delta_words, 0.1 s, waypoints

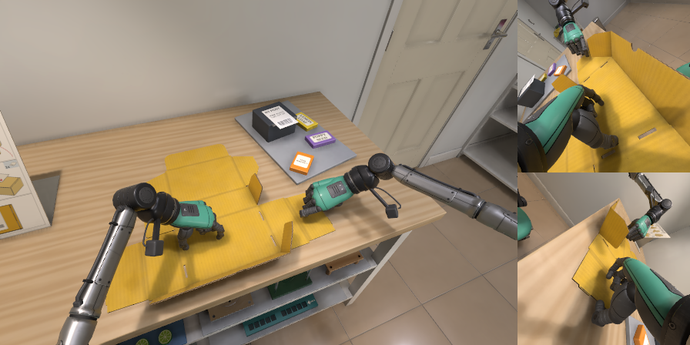R 172 613 441, -24 94 23, -90 -13 -41, 30, tips 16 15 107, 16 77 107, 6 44 74, -10 40 66, -21 39 59. L -118 598 340, -1 100 1, -93 0 -35, 46, tips 15 -4 125, 15 -86 125, 6 -44 73, -10 -40 65, -22 -40 59. Base. Camera 614, 2 72 70, 100 -3 0

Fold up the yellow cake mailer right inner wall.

R left 4 down 2 tipnear 2 ccw 1 tipleft 3 close 1t500501500i500501500m500500500r500500500l500500500 L left 2 down 14 near 1 tipnear 1 tipleft 2 open 1t500499500i500497501m500500500r500500499l500500500 B500500501
